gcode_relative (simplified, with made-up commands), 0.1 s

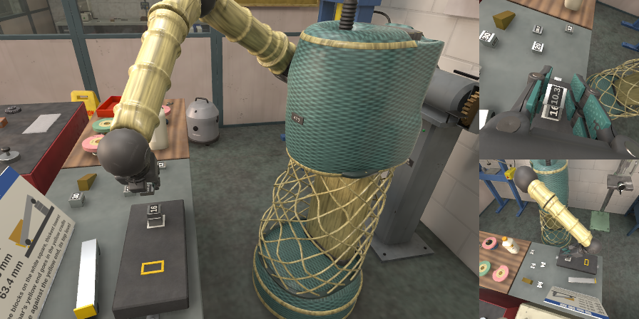R 739 65 163, -22 -64 -74, -95 32 0, 33. Camera 835 693 598, -43 -73 -53, -87 50 2

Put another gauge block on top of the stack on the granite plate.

G91 G1 X-0.4 Y5.4 Z-7.0 A0.0 B0.0 C0.0 S0.0
